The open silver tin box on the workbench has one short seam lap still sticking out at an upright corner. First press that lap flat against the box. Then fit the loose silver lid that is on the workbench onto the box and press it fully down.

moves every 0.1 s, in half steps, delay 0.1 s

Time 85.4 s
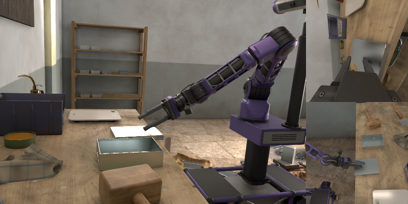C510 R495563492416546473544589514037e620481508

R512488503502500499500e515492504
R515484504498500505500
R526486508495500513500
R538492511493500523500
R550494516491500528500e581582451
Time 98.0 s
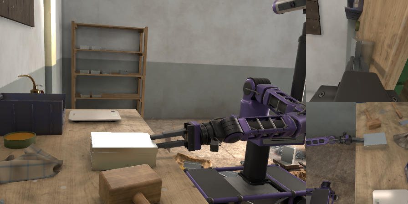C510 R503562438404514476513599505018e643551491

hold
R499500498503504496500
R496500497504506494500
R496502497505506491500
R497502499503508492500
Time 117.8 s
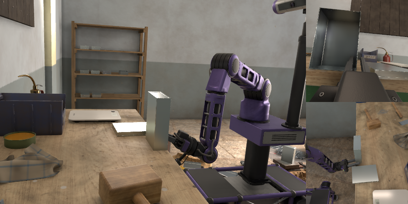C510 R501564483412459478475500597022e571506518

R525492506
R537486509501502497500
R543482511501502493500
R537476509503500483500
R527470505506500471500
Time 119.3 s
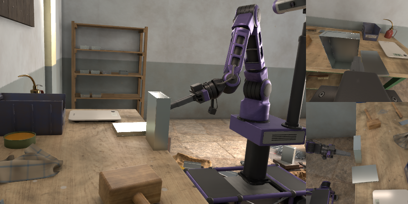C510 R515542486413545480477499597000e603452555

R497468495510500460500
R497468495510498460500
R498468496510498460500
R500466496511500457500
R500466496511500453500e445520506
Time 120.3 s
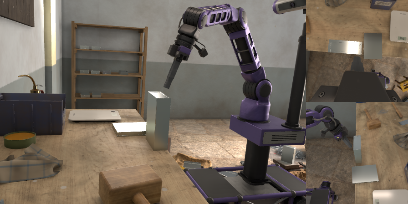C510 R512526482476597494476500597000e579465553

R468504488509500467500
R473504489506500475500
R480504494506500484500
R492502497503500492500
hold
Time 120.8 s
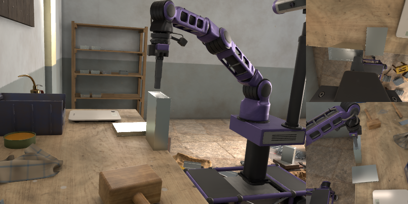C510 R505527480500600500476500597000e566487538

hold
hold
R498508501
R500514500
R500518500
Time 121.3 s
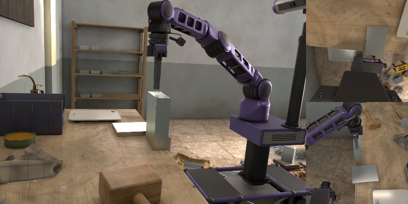C510 R505528480501600500476500597000e566486539

R500518500
R501518502
R501520502
R501528502
R501536502
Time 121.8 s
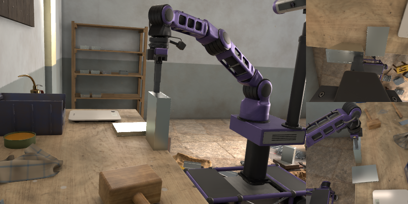C510 R505530480500600499476501597000e567483541

R500542500
R500546500
R501548502505500496500
hold
hold
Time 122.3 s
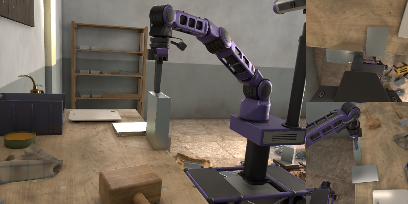C510 R506530480499600498476501597000e567482542

R500552500
R498556501
R498560501
R498564501
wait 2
R498556501
R498544501
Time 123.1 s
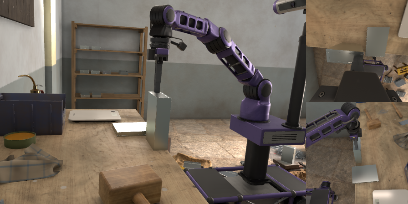C510 R506530480499600498476502597000e567483542

R500532500
R500516500
R500502500
R500488500
R504476503
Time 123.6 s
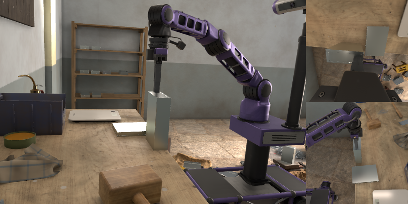C510 R505529480501600500476500597000e566485540

R505476502
R503486501
hold
hold
hold
R504500500498500505522
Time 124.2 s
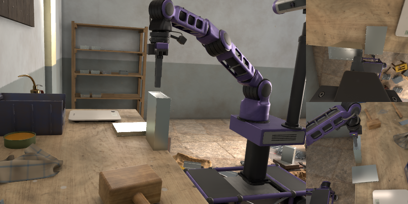C510 R506526480501600500476500597000e567485539

R511500504497500512500
R519496509495500522500
R527500510492500530500e557408570
R530500512492500535500
R529504511490500536500
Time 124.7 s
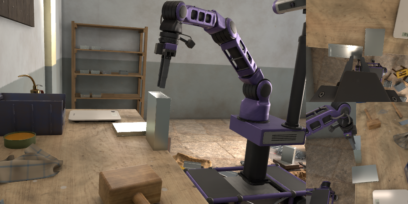C510 R510526482482598496476500597022e580465554

R524512509490500536500
R518518509490500536500
R511524506491500537500
R506526504491500537500
R504528503493500537500
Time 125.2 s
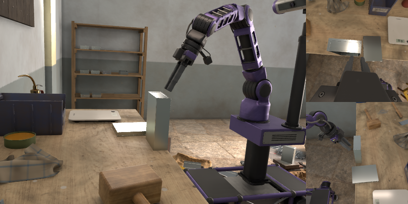C510 R515530484449585488476500597022e598453561

R502532504492500535500
R504532503490500536500
R503532505491500537500
R502532504491500537500
R502532504491500537500
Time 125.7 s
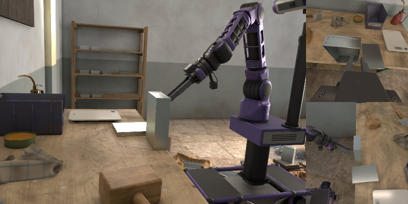C510 R516538485423562482476499597022e606451557

R500530504491500537500
R499528503491500537500e463522464
R498528501491500537500
R496528500489500538500
R496530500489500538500
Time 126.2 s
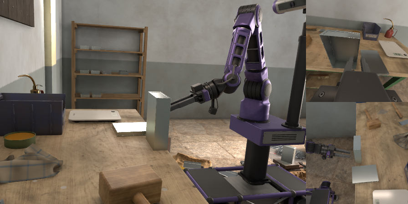C510 R516546486407530477476499597022e596458546

R494532501491500537500
R493532499492500539500
R491530500490500540500
R492532502489500538500
R492532502491500537500
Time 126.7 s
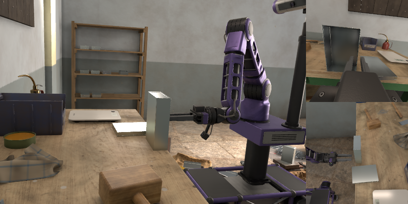C510 R514555486403494476476500597022e582478528

R494532501493500537500
R494528501492500535500
R496520502494500525500e473572475
R498514501496500515500e478548490
R498506501497500508500
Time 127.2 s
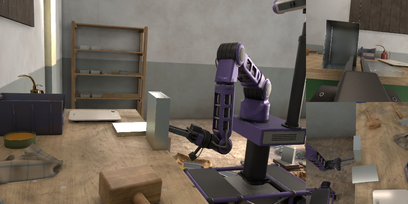C510 R513562486409465477476500597022e574499518

hold
hold
hold
R488502497501500502500
R475504494
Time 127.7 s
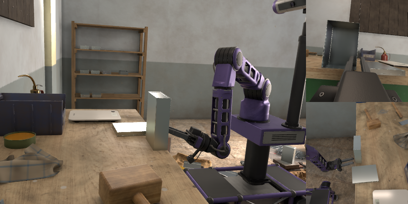C510 R512563486410463477476500597022e574501518

R463506491499500503500
R458506491498500505500
R460506490
R470504492499500503500
R483502497
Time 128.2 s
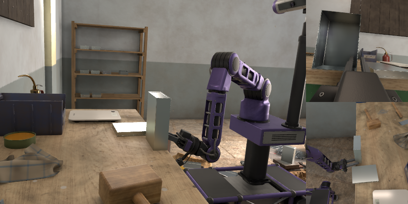C510 R502564483411459478476500597022e571506518

hold
R500500500
R500500500500500500478
hold
hold
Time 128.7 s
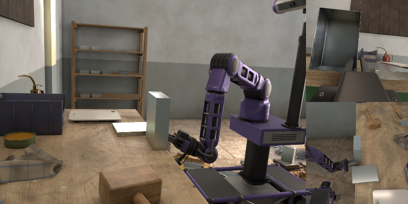C510 R501564483411459478476500597007e571506518

hold
hold
hold
R498490496501500497500
R495482494503500492500
R491480486504500485500
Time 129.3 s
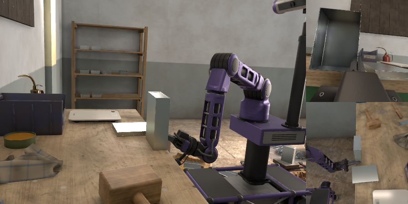C510 R501563483411461478476499597002e571503519

R487486482504500476500
R487492477505500469500
R489496476506500466500
R490500474508500465500
R490502474508500465500
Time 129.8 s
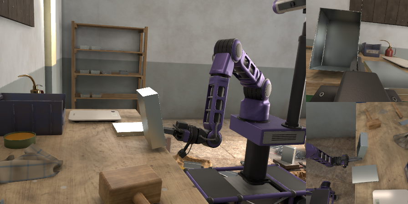C510 R498561477404487476476500597002e575488525

R490502474508500465500
R491502476507500463500
R493502475505500464500
R494502472506500466500
R494504472508500465500
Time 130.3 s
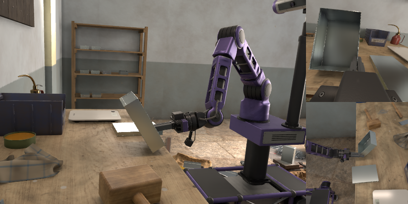C510 R495562470405521477477500597002e579477532

R495504471508498465500
R496504469506498466500
R496506469506500466500
R496506469506500466500
R496506469506500466500
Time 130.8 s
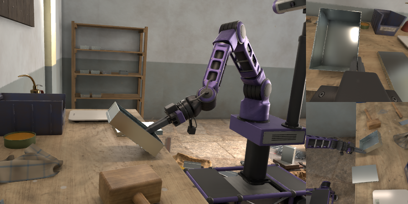C510 R493563462418553480476499597002e579475535

R497506466506500466500
R499508465508500465500
R498508468509500467500
R499508470507498468500
R501510473506498471500
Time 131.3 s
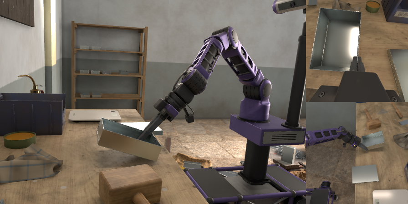C510 R493566453440578486476499597002e569486534

R499510478505500473500
R499512483504500480500
R499516487502500486500
R500516491501500488500
R499514494502500490500
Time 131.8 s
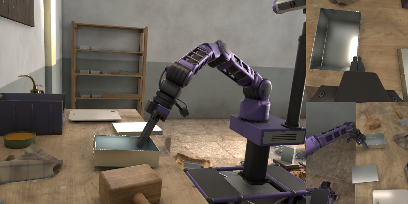C510 R493570449458590490476500597002e564499529

hold
hold
hold
R499510498500500500520
hold
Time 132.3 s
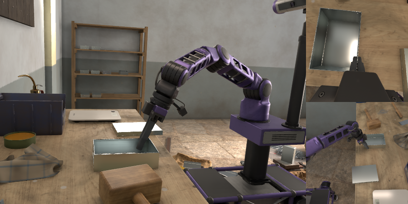C510 R493570448461592491476500597003e564501528

hold
hold
R503494501
R508482503
R516460506
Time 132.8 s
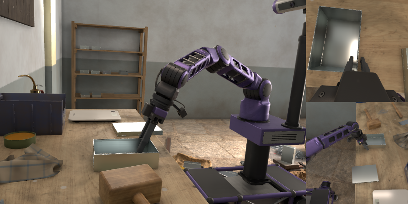C510 R493570448461592491476500597022e564500529

R525438506
R525444506
R512472503e522472499
Re525484486
R500500500e526486481
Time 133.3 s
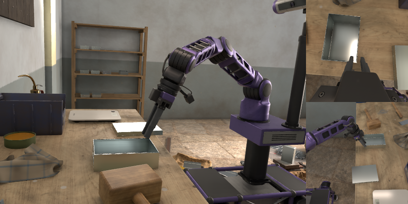C510 R498560450461592490476500597022e569491529

Re525488482
Re525490482
Re525492482
Re525494482
R498498501500500500516e526496481
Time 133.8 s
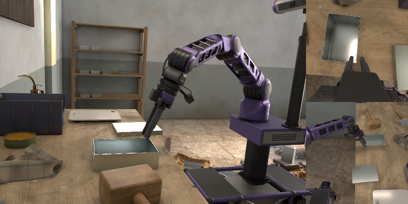C510 R498560450461592490476500597022e576488524

R506492513491506504500e533462504
R520480533477514508500e544416541
R528476551468518511500e553398561
R526488561461522512500
R525500563458524513500
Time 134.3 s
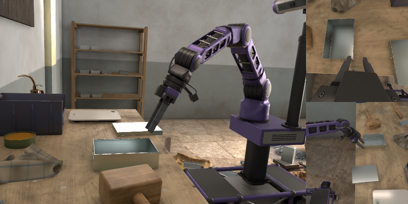C510 R502556457454586478485517597038e588469534

R525502563458524513500
R526502561457522511500
R523502564457522511500
R521502563458524513500
R520502561458524513500
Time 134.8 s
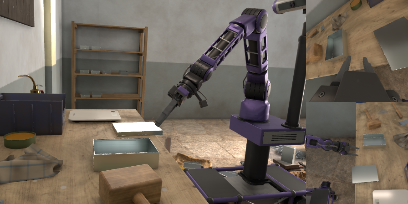C510 R508557474438566459502554584038e608459536

R514502564458524515500
R511504566458524515500
R512506563458524515500
R510510564457526516500
R511514561457524516500
